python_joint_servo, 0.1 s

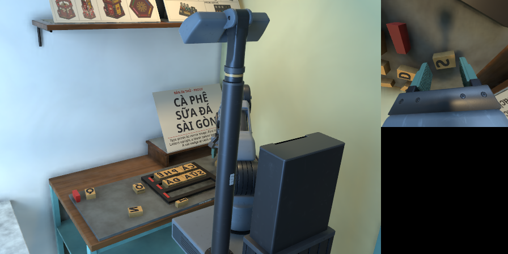R joints 30 42 88 0 50 -155, 509 -256 66, 0 0 -100, 82 58 0, 60. Torso joints 489. Base. Camera -711 695 790, 79 -50 -35, -52 -85 4
arm.servo_j([0.517, 0.731, 1.536, -0.002, 0.874, -2.702])
arm.gripper.move(0.060)
torso.move(0.489)
base.move(0.000, 0.000, 0.000)

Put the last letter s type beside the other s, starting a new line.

arm.servo_j([0.517, 0.743, 1.536, -0.003, 0.862, -2.701])
